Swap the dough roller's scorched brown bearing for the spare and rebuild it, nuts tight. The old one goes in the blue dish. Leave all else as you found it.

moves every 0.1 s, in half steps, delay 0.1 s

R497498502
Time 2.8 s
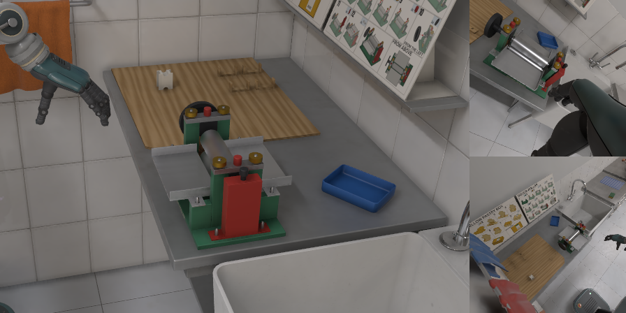C531 R432649539501600500598499522096t515488623i521606624m504606625r487607622l472604602e343604481

hold
Ri501500500r500489501l500498501
R500500503i502500500m501500500r500458494l502476507
Rm502500500r502437467l506446496
Rm502500500r503449447l507439468
Ri501500500r502476456l505461455
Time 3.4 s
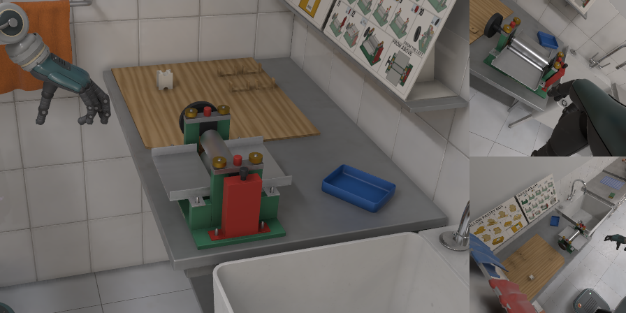C531 R432649539501600500598499522096t515488623i523605624m505606625r488551603l476563606e343604481

Rr501496479l501489465
Rl500501483
Ri500498501r500501495
R497498502500492500500t500506501i500491501m500494500l501500497
R497498502500478500500t500511501i500486501m500488500
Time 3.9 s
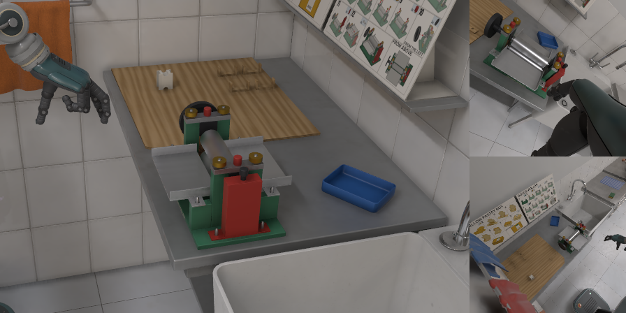C531 R432649539501600500597499523096t515488623i524604625m506606625r490540568l478539561e343604481

R498498501500468500500t500511501i500488500m500488500
R500498503500464500500t500512500i500490499m500488500
R500500503500472500500t500513500i500489500m500488500
R498500504500484500500t500513500i500488500m500488500
Rt500513500i500487500m500488500
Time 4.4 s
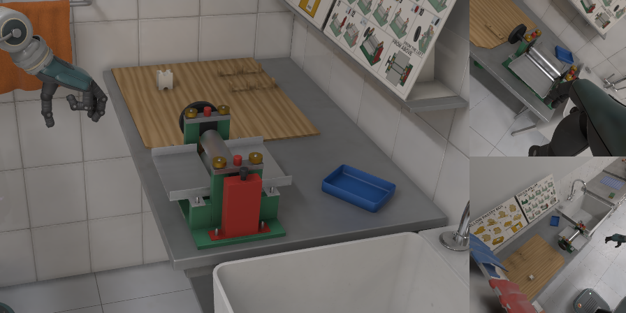C531 R432650539500600500589499546063t515507624i524584625m506587625r490540566l479539560e345612478

Rt500511500i500495500m500489500
Rt500504500i500495500m500495500
Rt500502500i500498500m500496500
Rt500498500i500499500m500499500
R497498502t501510498i500496499m500494498r500500499l500500499
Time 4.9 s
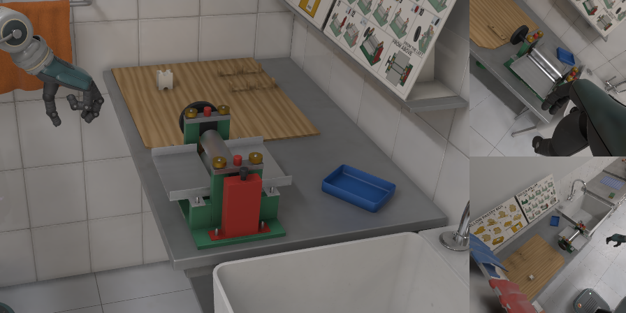C531 R432649539500600500588499547041t515518624i524574625m506575625r490540566l479539560e345613478

Rt500502500i500499500m500499500r500499500
Rt500508499i500496499m500496499r500500499
Rt499498501i500502501m500502501r500500501
hold
R498496504
R498486504t500498500e496486501
R497472502e496472501
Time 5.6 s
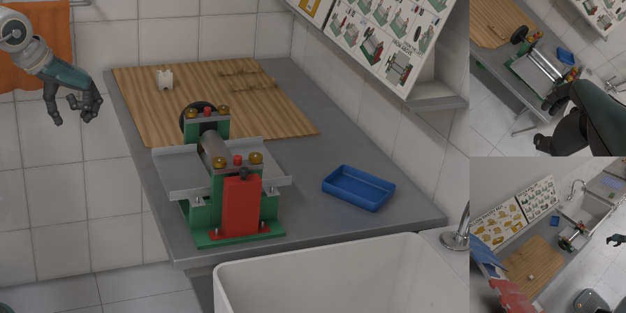C531 R431649539500600500588500547037t515521624i524573626m506573625r490540566l479539559e345612478

R498458501e497462500
R498458504e499460498
R500468503e499466498
hold
hold
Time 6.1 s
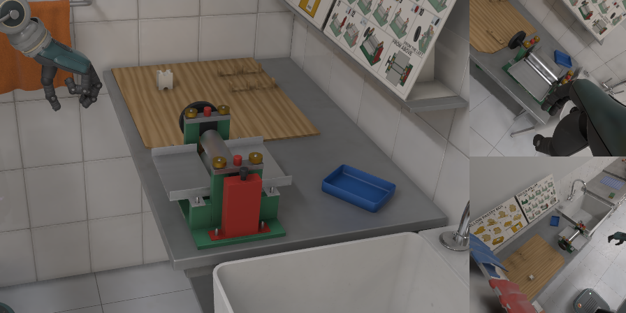C531 R431641539500600500588500547038t515520624i524573626m506573625r490540566l479539559e345603478

hold
R497496502
hold
B501500500
B506499502
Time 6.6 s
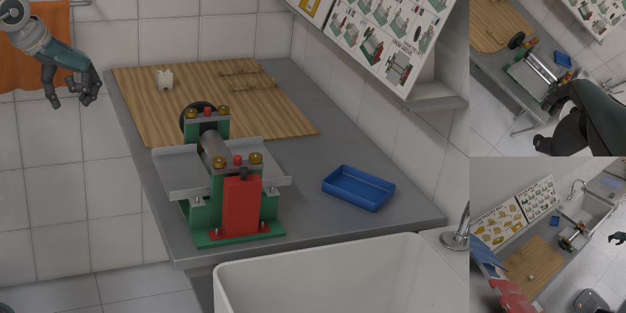C531 R431640539500600500588499547038t515520624i524573626m506573625r490540566l479539559e345603478

B515497504
B527495508
B537494511
B545493513
B551492515
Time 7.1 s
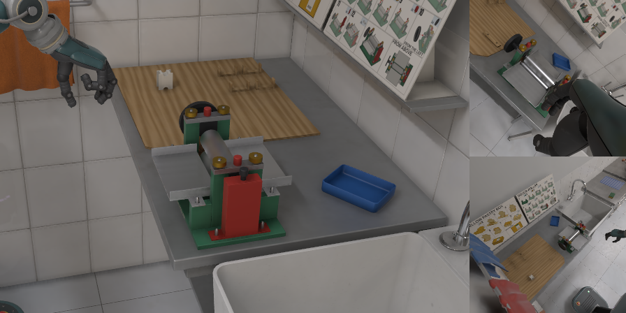C531 R441640542501600500587499549038t515520624i524573626m506573625r490540566l479539559e357603479

B555491516
B557490517
B557490516
B555491516
B551492514
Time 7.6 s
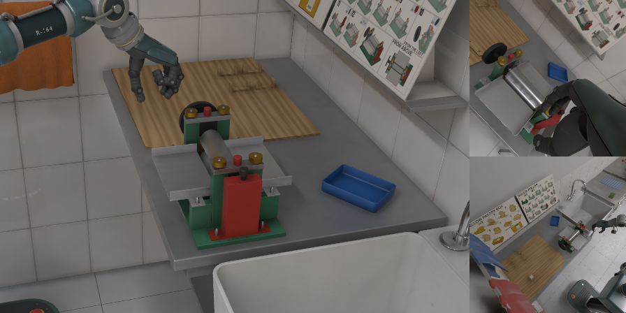C531 R473640551500600500585499553038t515520624i524573626m506573625r490540566l479539559e391603484

B544493513
B536494510
B526496508
B516497504
hold
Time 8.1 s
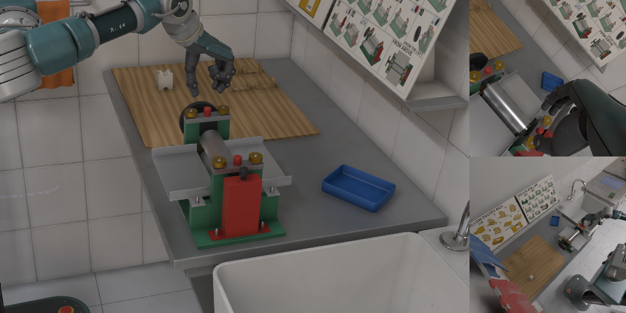C531 R497640560500600500582500557038t515520624i524573626m506573625r490540566l479539559e417603489

hold
hold
R500500503
hold
hold
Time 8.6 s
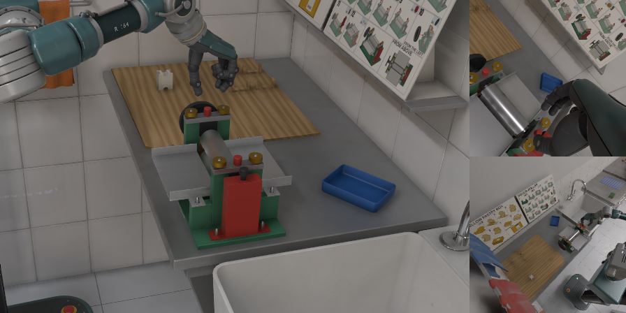C531 R497640560501600500582499557038t515520624i524573626m506573625r490540566l479539559e419603490

hold
hold
R497498502
hold
R498502501501498502500
R498508501504496502500
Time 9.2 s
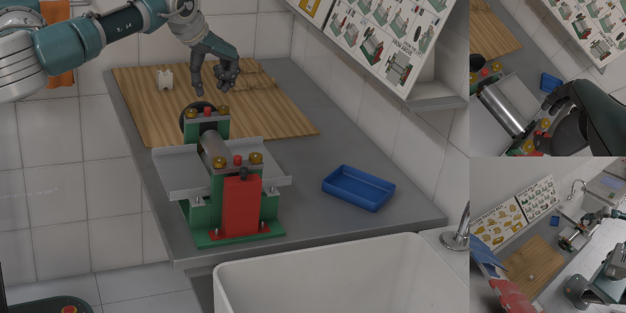C531 R498640560500600500582500557038t515520624i524573626m506573625r490540566l479539559e420603490

R498512501504494502500e504528492
R498516504507490502500e508540491
R499522508508486504500e515544493
R500526513509482505500e515544493
R499528521511478504500e523552497
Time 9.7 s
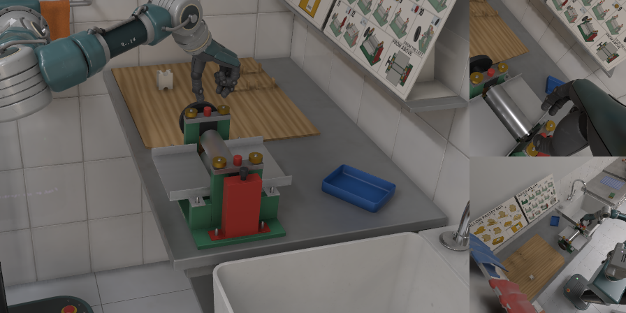C531 R498644561498600505578499563038t515520624i524573626m506573625r490540566l479539559e421610488

R499532531511472504500e530554499
R499532541511468504500e538554503
R500532548510464503500e547548509
R497530558510460500500e551546516
R496526566509456498500e558540523
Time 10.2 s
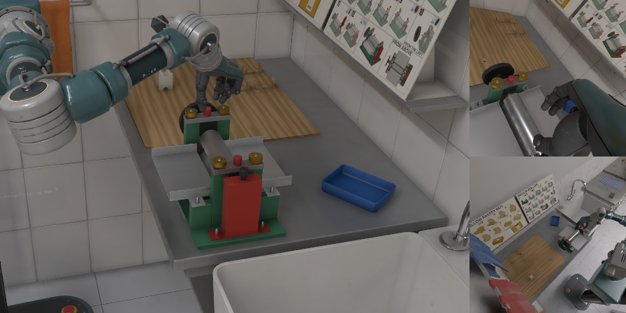C531 R498653569491599513559495580038t515520624i524573626m506573625r490540566l479539559e431624489

R492522572506454498500
R492518575504454495500
R488514573501454492500e566524540
R487508568500454490500e558484536
R486502564497454490500
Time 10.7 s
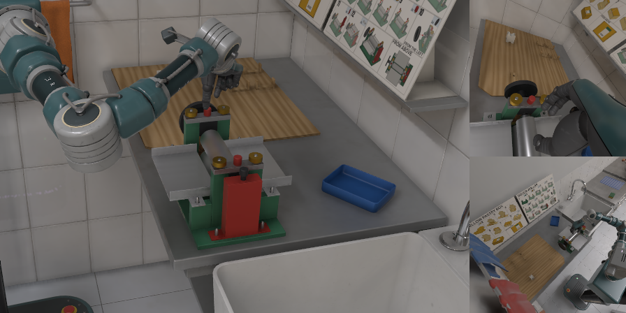C531 R497659587489598513523489597038t515520624i524573626m506573625r490540566l479539559e448635498

R489502557494458489500
R490504549494462489500
R492500539494468489500
R492500532493472491500
R491498525493476491500
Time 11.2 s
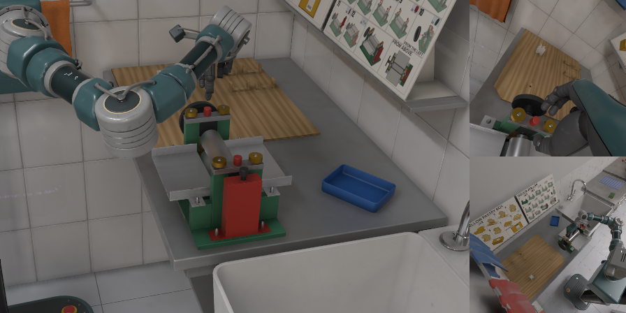C531 R495660600495600506486494599038t515520624i524573626m506573625r490540566l479539559e462634509

R494498518494482492500
R496498511496486495500
R498498507498492497500
Re496444495
hold
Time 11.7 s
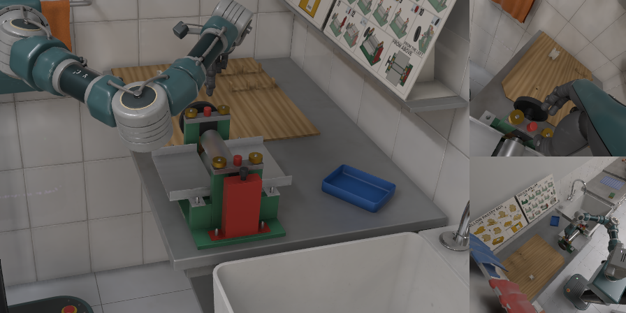C531 R495659604500600501471499596038t515520624i524573626m506573625r490540566l479539559e467634514

Re493444491
R497500502
Re493444491
Re493444491
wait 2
R498512507
R500532513
R502552516
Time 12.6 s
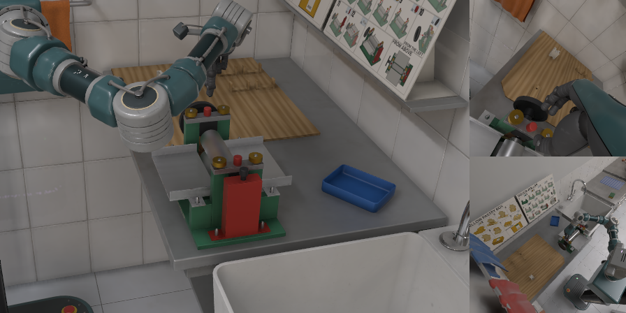C531 R495661605500600501471499596038t515520624i524573626m506573625r490540566l479539559e467635515

R502564516499498498500
R501562512
R498552507
R497532502
R496514501
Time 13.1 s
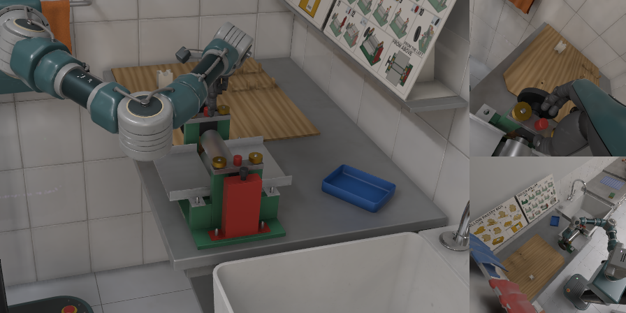C531 R496676608500600500470500595038t515520624i524573626m506573625r490540566l479539559e468640516

hold
hold
Rt500501500i500497500m500499500
R498498501t500505500i500493500m500495500
R500498503
Rt500505500i500493499m500495500
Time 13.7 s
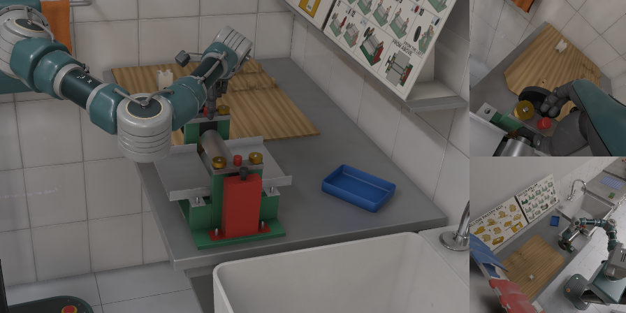C531 R496677608500600500470500595032t515523624i524569626m506571625r490540566l479539559e467641516

Rt500504500i500493499m500495500
Rt500504500i500494500m500495500
Rt500504500i500496500m500495500
Rt500504500i500496500m500495500
Rt500504500i500495500m500495500
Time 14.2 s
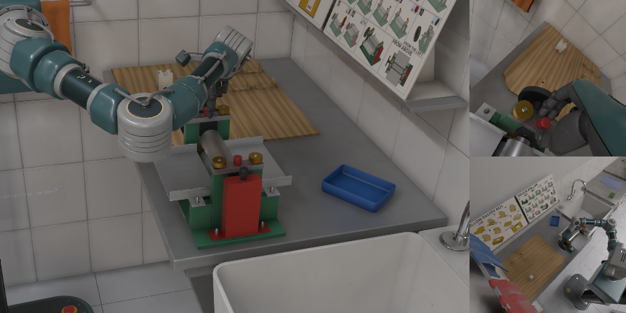C531 R496677608500600500470500595018t515529624i524560625m506563625r490540566l479539559e467641516

Rt500504500i500495500m500495500
Rt500499500i500499500m500495500
Rt500499500m500495500
Rt500503499i500498499m500499499
Rt501515496i499492498m500495497r500500498l500500499
Rt502523493i498488496m500491495r500500497l500500497
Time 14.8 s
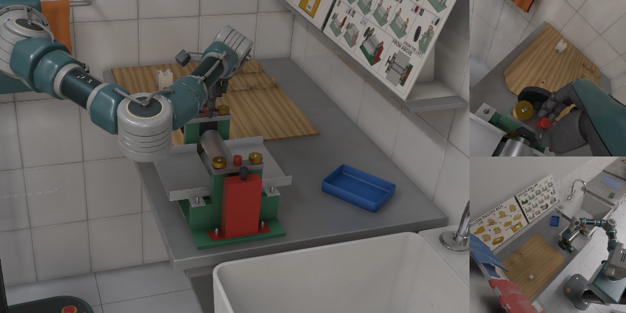C531 R496677608500600500470500595013t515530625i524558626m506557626r490540566l479539559e468641516

R497496500t502522493l501500497
R497494502i497488496m499490496r500500497
R497492502t502521492i497488495m499489494r500500497l501501498
R496490501t503524491i496486495m499488494l501501498
R496494501t502520493i497488495m500491495r500500497l500500498
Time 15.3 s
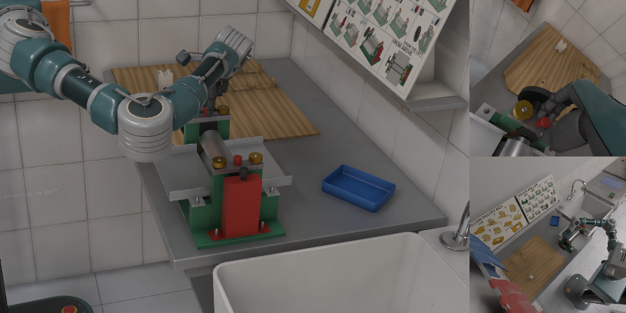C531 R496676608500600500470500595008t515533624i524556626m506556625r490540562l479540556e468641516

R497496502r500500497l500500498
R498496501l500500498
R498494501r500501497l500501498
hold
R497496502
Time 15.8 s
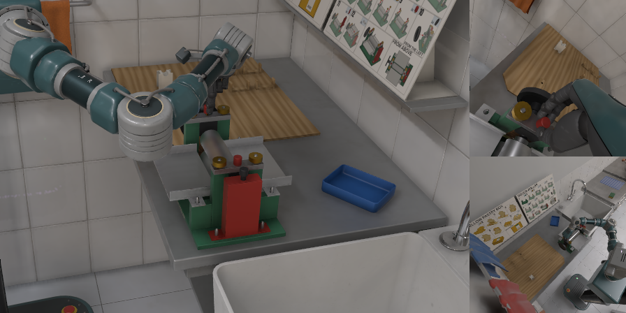C531 R496675608500600500470500595008t515533624i524556626m507556625r490540558l479540552e468640516

R497496502
Rt503521492r500501499l500501499
hold
hold
R497490500t503520493r499502499
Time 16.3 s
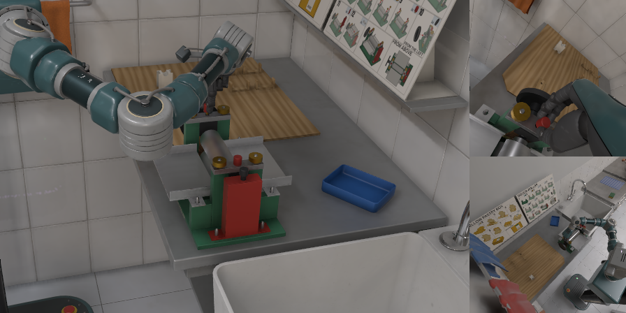C531 R496674608500600500470500595008t515533624i524556626m507557625r490541557l478542551e468640516

R497482500t503518494i497489496m499491496
R497476502m499492496
R497478502t502517495
R497486502m500493497
R497494500i497489496
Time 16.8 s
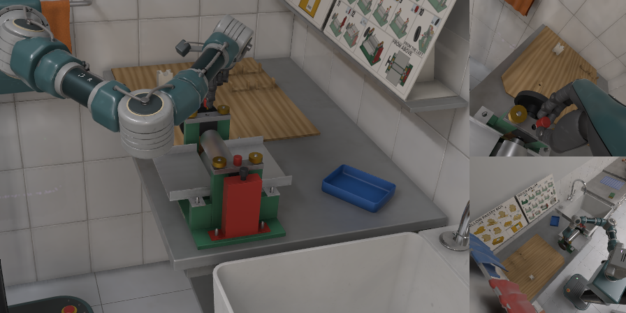C531 R496670608500600500470500595009t515533624i524556626m506556625r490543556l478542551e468639517

hold
Rt502516495i498490496
R496498505500502500500
R494498515500512500500
R491496527500524500500e502492503
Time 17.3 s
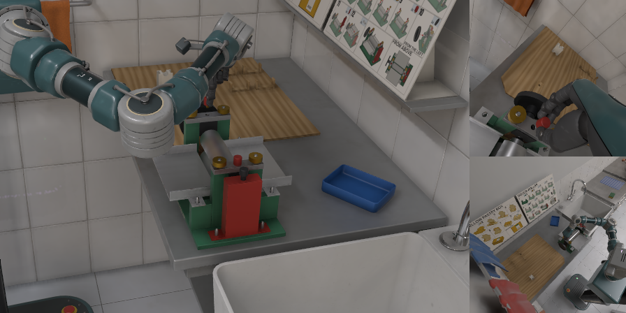C531 R496670608500600500470500595009t515532624i524556626m506557625r490543556l478542551e468639517

R488494537500532500500e503486500
R486492544500538500500e507490509
R484492545500540500500
R486492547500540500500
R487494545502538499500
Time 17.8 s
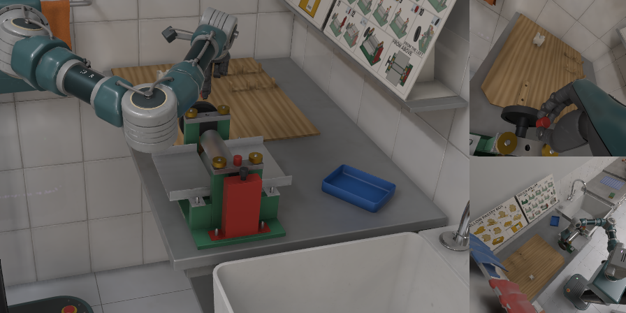C531 R494668617500600500498500600009t515532624i525556626m507557625r490543556l478542551e470637518

R487500545502540499500
R486512544500540500500
R484526545500540500500
R484538545500540500500
R486546547500540500500
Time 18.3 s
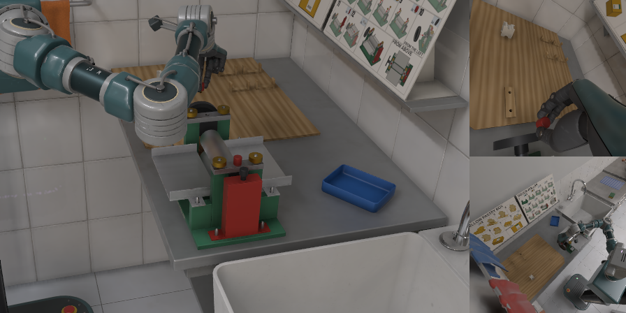C531 R492670628500600500533500595009t515532624i525556626m507557625r490543556l478542551e474637525

R487548545500540500500t503516495i497490496m499494497
R484550545499540498500t503517494i497489496m499493497e522524554
R486548544499540498500e520526555
R486548544500540500500t503518494i497488495e518530562
R487548545500540500500t503519494i497487495m500492497
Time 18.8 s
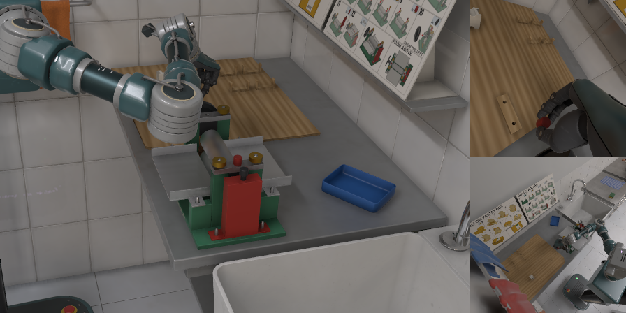C531 R489683640500600500564500577009t515533624i524557626m506556625r490543556l478542551e480643538

R487550545499540498500
R486550547499538498500
R486550544502540499500t502517494i497489495m500494497
R486548544502540499500t502516495
R488548543500538500500
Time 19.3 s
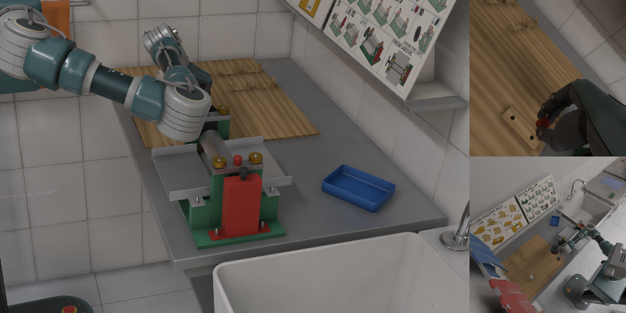C531 R486696651500600500586500550009t516533624i524556626m506556626r490543556l478542551e482653557

R489546534499528498500i498489496m500495497
R492540522499520498500e491524537
R495524509e496508518
hold
hold
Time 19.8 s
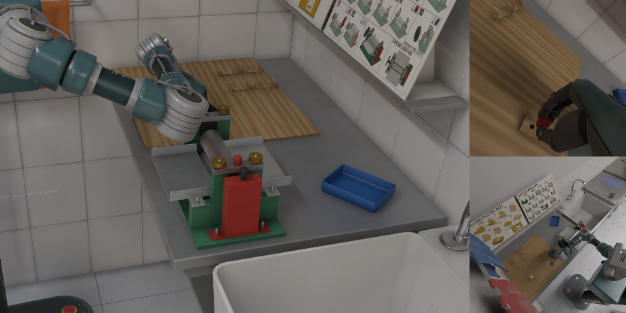C531 R484706658500600500596500529009t516533624i524557626m506557625r490543556l478542551e481661570

hold
R497512502
R498524504
R497528502
R498520501
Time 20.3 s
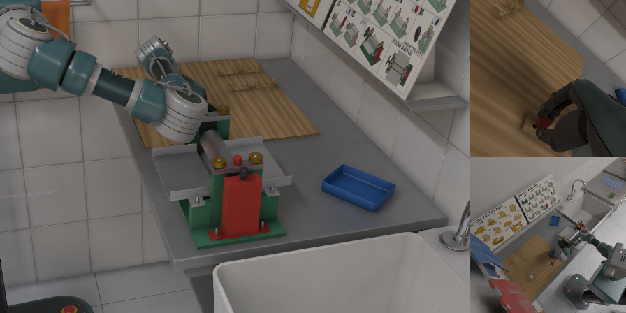C531 R484709659500600500595500530009t516533624i524557626m506557625r490543556l478542551e480662570

hold
R498502501
hold
hold
R497504502
R496510501
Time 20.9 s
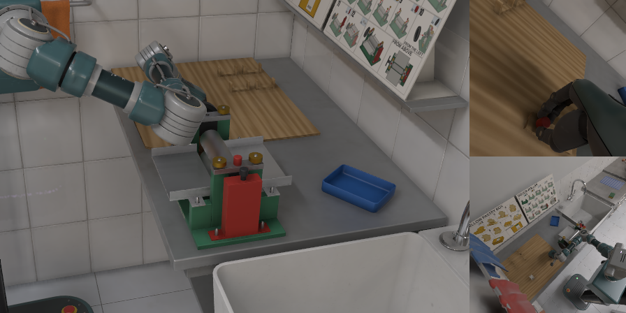C531 R484712659500600500595500530009t516533624i524557626m506557625r490543556l478542551e480663570

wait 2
R498502501t501513496i498491497m499496499
Rt500504499i499497499m500498500
Rt500499500i500501500m500501500
Rt500499500i500501500
Rt500498500i500502500m500502500
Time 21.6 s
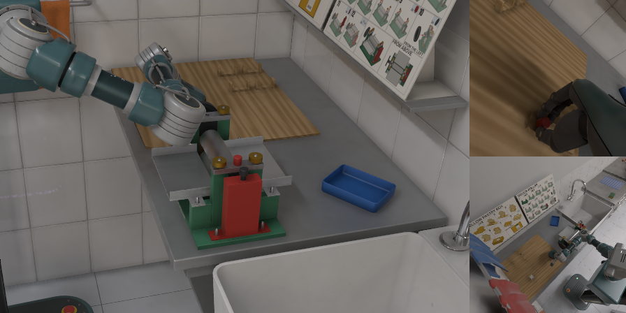C531 R484713659500600500595500530011t515531625i524557626m506557626r490543556l478542551e479664570

Rt500498500i500503500m500503500
Rt500495500i500508500m500508500r500499501l500499501
Rt500491500i501515500m500512500r500499502
Rt500487500i501522499m500516500r500498506l501498505
Rt500484500i499519499m500518500r500499504l501499504
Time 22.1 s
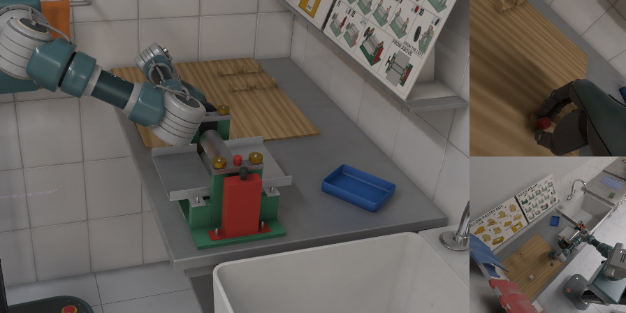C531 R484713659500600500595500530024t515526625i524565626m506565625r490542557l478541551e479664570

Rt500483500i499516500m500518500r500499507l501499506
Rt500482500i499514501m500517500
Rt500484500i500513501m500515500r500499504l500499503
Rt500491500i500509500m500510500
Rl500500501
